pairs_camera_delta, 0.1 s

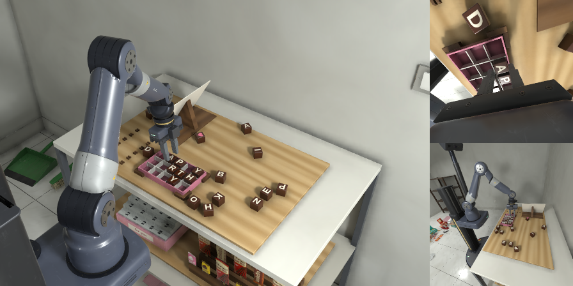R -146 34 1576, 11 82 56, 60 -50 62, 33. Base. Camera 1085, 0 -77 -63

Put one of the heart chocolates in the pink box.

position x=-10 y=-33 z=-11 rotation rx=+0.9 ry=+0.5 rz=+1.0 grip=+10 | base forward=+0 left=+0 turn_left=+0.0
